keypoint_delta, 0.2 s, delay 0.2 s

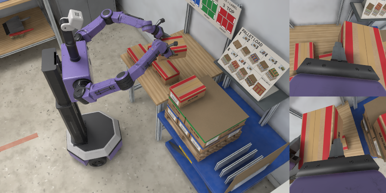R 172 1318 1358, 49 74 46, 40 28 -87, 0. L 160 1317 1517, 78 61 11, 16 -4 -99, 0. Base. Camera 1705, -1 80 60, 100 2 0

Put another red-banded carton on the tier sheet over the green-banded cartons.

R496498505498499504499499504 L499499493501500495500500504 B500500476
